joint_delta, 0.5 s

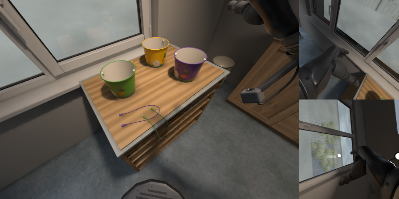R joints 92 56 -50 129 -3 -17 40, 519 -78 440, 91 41 9, -36 63 69, 72, tips 15 -12 123, 15 105 124, 6 44 74, -10 40 66, -21 39 59. L joints 76 140 0 139 99 -93 144, 284 431 403, 81 17 -57, 23 -97 4, 96, tips 15 12 123, 21 -106 124, 4 -106 125, -13 -107 122, -28 -104 102. Torso joints 106. Base. Head 9 34. Camera 226 13 461, 61 12 -78, 14 -99 -4

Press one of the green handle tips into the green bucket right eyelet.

R482531504481836247716499t500500500i500500501m500500500r500500500l500500500 B500500500
